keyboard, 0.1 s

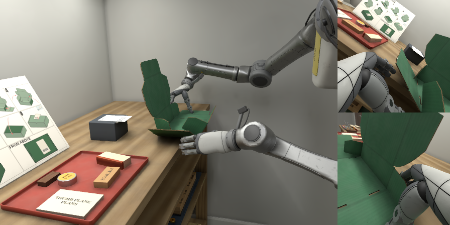R 43 353 1319, 7 89 -45, -93 -11 -36, 104, tips 8 -15 131, 25 113 135, 7 113 136, -11 113 131. L 86 345 895, -24 37 90, 96 -4 27, 86, tips 10 0 134, 25 -101 136, 7 -102 136, -12 -103 132. Base. Camera 1226, -1 26 97, 100 4 0

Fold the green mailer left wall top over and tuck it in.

R> x7 thumb 0 1 0
